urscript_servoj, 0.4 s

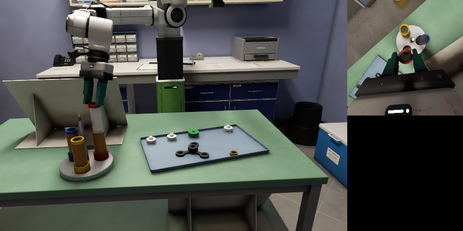R joints 71 91 -95 82 -102 69 42, 868 -292 226, 30 -16 -94, -47 -88 0, 38. Torso joints 539. Base. Camera 1651 -84 470, -93 5 -36, 7 100 -2
servoj([1.2461, 1.5834, -1.6667, 1.4289, -1.7756, 1.2092, 0.7277])
rq_move(152)
set_torso([0.539])
set_base([0.000, 0.000, 0.0000])

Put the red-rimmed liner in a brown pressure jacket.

servoj([1.2437, 1.5677, -1.6789, 1.4237, -1.7902, 1.1946, 0.7296])
rq_move(178)
